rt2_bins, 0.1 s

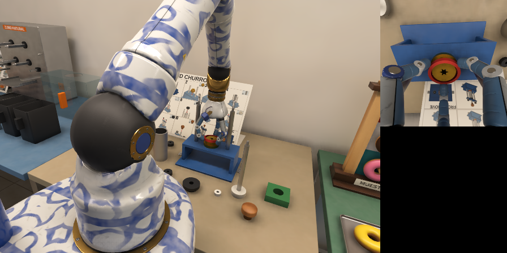R 555 -2 113, -1 0 -100, 54 84 -1, 55, tips 0 -34 146, 31 17 146, -32 19 146. Base. Camera -162 -204 511, 83 34 -44, 40 -91 5

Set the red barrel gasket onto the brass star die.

0 128 128 126 128 128 135 161 128 128 128 128 128 128 128 128 128 128 128 128
